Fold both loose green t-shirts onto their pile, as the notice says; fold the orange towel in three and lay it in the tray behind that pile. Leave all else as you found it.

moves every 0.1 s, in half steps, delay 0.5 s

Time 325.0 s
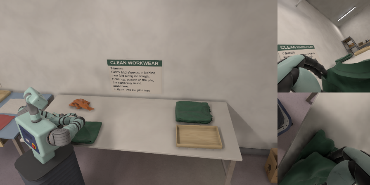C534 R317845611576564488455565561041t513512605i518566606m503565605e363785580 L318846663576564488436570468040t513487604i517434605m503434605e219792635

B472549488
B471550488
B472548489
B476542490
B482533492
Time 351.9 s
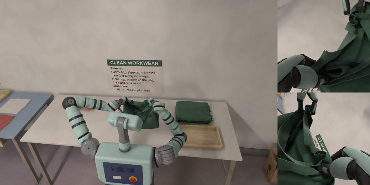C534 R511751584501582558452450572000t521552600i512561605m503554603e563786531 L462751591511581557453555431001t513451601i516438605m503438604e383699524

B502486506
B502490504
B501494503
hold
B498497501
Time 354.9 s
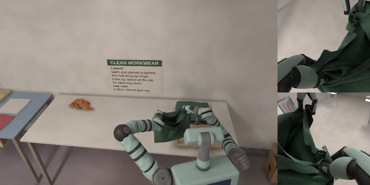C534 R572751555481582554429450550000t523554599i512561605m503552602e638786523 L523751544491581557481555419001t513451601i516438605m503438604e472699453

B468434534
B469435533
B469435533
B469436533
B470438532
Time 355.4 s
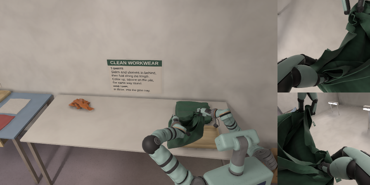C534 R597751545473582551423450540000t524554599i512560605m503551602e671786523 L551751527482581555493555417000t515451601i520438605m504438605e517699428

B471440531
B471441530
B472444529
B474446527
B475449526
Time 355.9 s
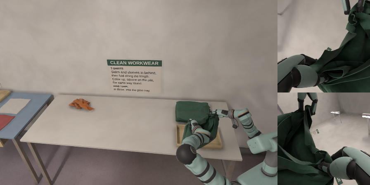C534 R621751540467582547419450529000t524554599i512560605m503551602e696786527 L577751516475581553503555417001t515451601i521438605m505438605e556699413

B476452525
B478455523
B479457522
B481461520
B482465518
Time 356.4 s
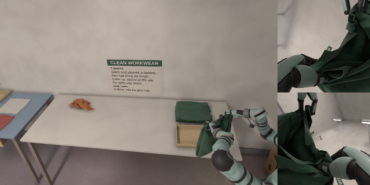C534 R643751537462582543416450520000t524554599i512560604m503550602e718786533 L602751509470581550513555417001t515451601i521438605m505438605e591699405

B483468517
B485471514
B487475512
B489480510
B492485508
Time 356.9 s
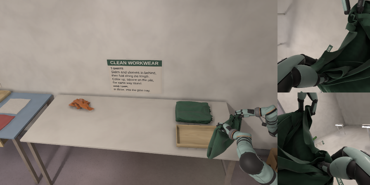C534 R658751537459582540414450513000t524555599i512560604m503550602e734786539 L619751505466581547520555419001t515451601i521438605m505438605e618698401

B495489506
B497493505
B499496503
B501497505
B502493515
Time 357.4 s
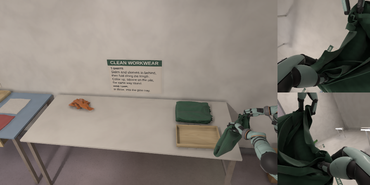C534 R672750538456581538414449509000t524555598i512560604m503550601e743786543 L635750504462581545523555420001t515451601i521438605m505438605e633699399

B504487528
B507482541
Li496527490 B509477553
B511473562
B512470568
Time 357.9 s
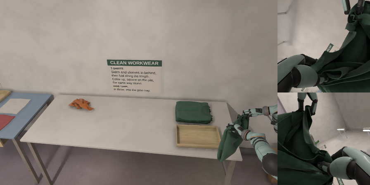C534 R669751538456582537414450507000t525555598i512560604m503550601e743786544 L633751503463581544525555420001t515451601i521438605m505438605e636699399

Rt495523482i505473490 Li498528490 B512468572
B513468574
B513469572
B512471567
B510474560
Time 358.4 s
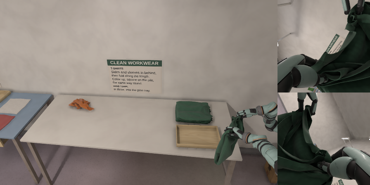C534 R655751535450582528414450491000t525555598i512559604m503549601e724786556 L626751494455581536540555427001t513451601i518438605m504438605e650699391

B508478551
B506482540
B504488528
B501494514
B500495504
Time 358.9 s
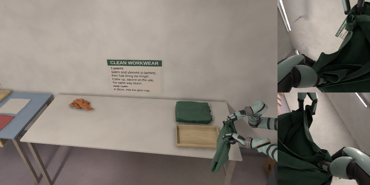C534 R638751527444582514419450470000t526556598i512559604m503549601e702786563 L620751480447581524557555439001t511451601i515438605m504438605e666699386

B500490499
B500480498
B501470497
B503462496
B505455495
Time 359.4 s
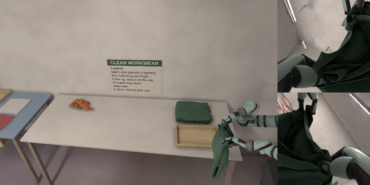C534 R629751522443582507423450460000t526557597i512559604m503549601e687785565 L617751473444581517564555446001t510451601i515438605m504438605e677699383

B505448494
B506442494
B506437495
B506434495
B506432494
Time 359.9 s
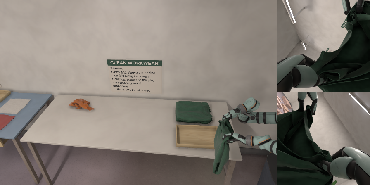C534 R634750535442581508424450460000t526557597i512559604m503549601e692786584 L622750487444581518564555446001t510451601i515438605m504438605e679699404

B506432494
B505433494
B505436494
B505440495
B504446495
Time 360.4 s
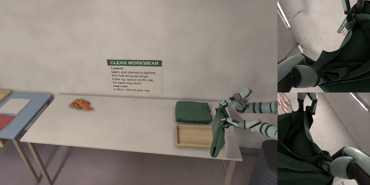C534 R639751572443582509422450462000t526557597i512559604m503549601e700786620 L625751524445582518563555445001t511451601i514438605m504438605e682699440

B504452496
B503459497
B502468497
B502477498
B502486499
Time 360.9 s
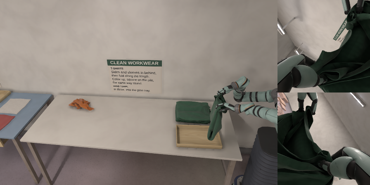C534 R647751610443582510422450463000t526557597i512559604m503549601e708786654 L633751562445581519562555443001t511451601i514438605m504438605e687699475

hold
hold
hold
hold
hold
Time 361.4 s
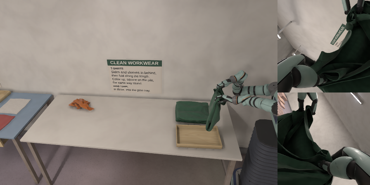C534 R651751629443582510421450464000t526557597i512559604m503549601e712786669 L637751581445581520561555443001t511451601i514438605m504438605e690699490

hold
hold
hold
hold
hold
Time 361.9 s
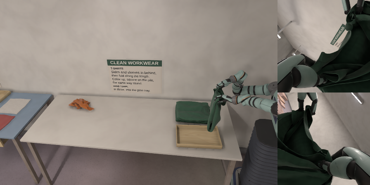C534 R651751628443582511421450464000t526557597i512559604m503549601e712786671 L636751580446581520561555443001t511451601i514438605m504438605e690699491

hold
hold
hold
hold
hold
